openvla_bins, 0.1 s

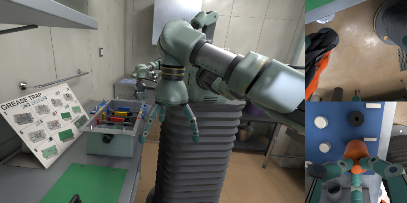R -103 -5 1199, -7 94 32, 83 23 -50, 11, tips 0 -13 147, 12 7 146, -11 7 147. L 39 82 439, -6 95 32, -12 -33 94, 142, tips 0 82 147, 71 -41 147, -71 -41 147. Base. Camera 492, 7 -95 -32

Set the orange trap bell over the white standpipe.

125 115 119 128 128 127 0 128 128 128 128 128 128 128 128 128 128 128 128 128 128 128 255 128 128 128 128 128 128 128 128 128 128 128 128
